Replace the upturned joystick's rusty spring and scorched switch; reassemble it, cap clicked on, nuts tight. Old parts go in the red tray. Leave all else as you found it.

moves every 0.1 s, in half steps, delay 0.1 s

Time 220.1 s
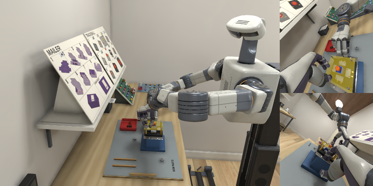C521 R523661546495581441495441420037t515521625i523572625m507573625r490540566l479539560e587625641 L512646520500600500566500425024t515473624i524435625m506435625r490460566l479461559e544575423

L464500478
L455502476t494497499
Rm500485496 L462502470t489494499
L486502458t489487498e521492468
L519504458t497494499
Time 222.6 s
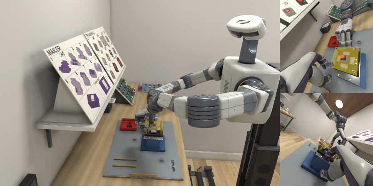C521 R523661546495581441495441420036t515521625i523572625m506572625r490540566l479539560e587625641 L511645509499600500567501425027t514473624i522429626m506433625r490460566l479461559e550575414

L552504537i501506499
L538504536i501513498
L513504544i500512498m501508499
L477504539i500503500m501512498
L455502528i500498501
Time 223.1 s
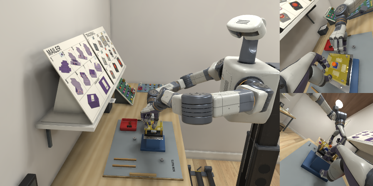C521 R523661546495581441495441420036t515521625i523572625m506573625r490540566l479539560e587625641 L516645518499600500566500425024t515473625i524437625m506432626r490460566l479461559e546576419

L453502510m501500500
L462502489i500498500
L464502478e507492488
L455502476t494497499m500499500
L470502479t489497499
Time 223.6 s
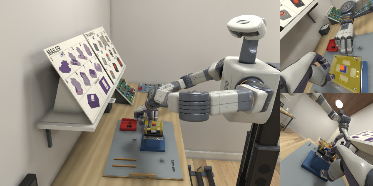C521 R523661546495581441495441420037t515521625i523572625m506573626r490540566l479539560e587625641 L508645518500600500566500425028t528477625i524434625m507434625r490460566l479461559e544575422

L507504478t485494499
L526506481498480500500t482492499e510522481
Rm500483495 L518504489500442500500t483491497e498558499
L504502501500426500500t494497499e484556518
L497500503500452502500t501501500
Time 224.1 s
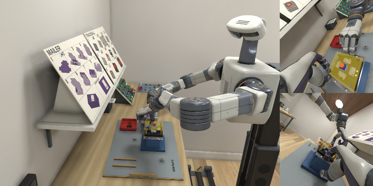C521 R523661545495581441495441420036t515521625i523572625m506572625r490540566l479539560e587625642 L511646514500600500583500444023t511471623i524433625m507433625r490460566l479461559e545580419

Lt505503501
Rm499485496 Lt504502501
L498502500500500498500
hold
hold
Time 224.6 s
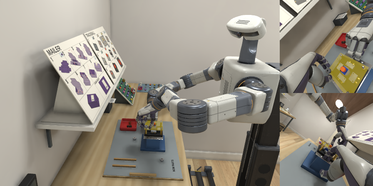C521 R523661546495581441495441420036t515521625i523572625m506572625r490540566l479539560e587625641 L511645515500600500590500456025t515473624i524433625m507433625r490460566l479461559e544584422

Rm500485497 Lt500497500i500503500m500504500
Lt500495500i500504500m500505500
Lt500495500i500505500m500505500
Lt500496500i500505500m500505500
Lt500501500i500505500m500505500
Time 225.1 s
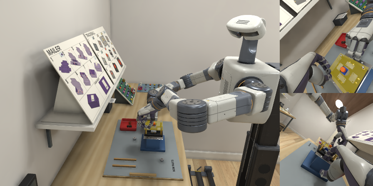C521 R523661546495581441495441420037t515521625i523572625m507573625r490540566l479539560e587625641 L511645515500600500590500456017t515470625i524438625m507438625r490460566l479461559e544584422

Li500501500m500506500
Lt501492498i499503499m500503498r500500499
Lt502483495i499506498m499505497r500500497l500500498
L498504500500502500500t502481494i499507497m499506496
L498502500500526500500t502484495m499506497r500500497l501500497
L498502500500556500500r500500497
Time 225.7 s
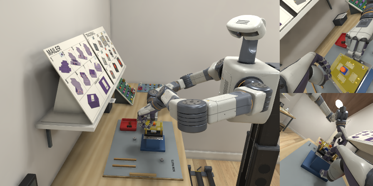C521 R523661546495581441495441420037t515521625i523572625m507573625r490540566l479539560e587625641 L511645515500600500590500456012t515468624i524440625m506442625r490460564l479460558e544584422

L498502500500574500500i498508498r500500497l501499498
Re498500499 L498502500500578500500t501485496r500500497l500500498e512480483
L497502503500576500500t499486496l500500498e505474495
L497502503500572500500t497486495i498511496m501506497r500499497l500500498
L499502502500572500500t495485494l500499498
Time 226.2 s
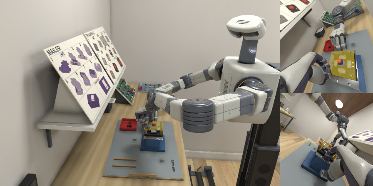C521 R523661546495581441495441420036t515521625i523572625m507572625r490540566l479539560e587625642 L511646515500600500555500416011t519466624i524439626m505442625r490460560l479460554e547580417

L498502500500574498500t494482494i498511496m500507497r500499498l500499498
Rm499484496 L498502500501564498500t493481493i498512496r500499498
L500502502502536500500l500499499
Lr499499499
Li498513495r499499499
